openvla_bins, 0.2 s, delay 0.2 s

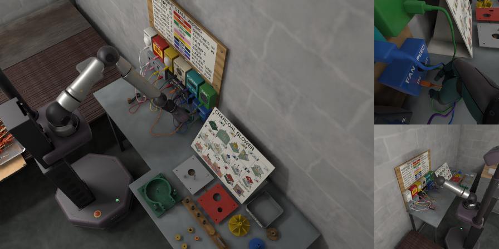R 17 -56 1858, 41 -2 91, 57 79 -24, 12, tips 15 28 124, 15 66 124, 6 44 72, -10 41 63, -21 39 59. Base. Camera 1634, 1 -50 -87

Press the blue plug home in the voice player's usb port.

114 120 114 128 128 128 28 128 129 128 128 126 128 128 128 129 128 127 129 128 128 128 128 128 128
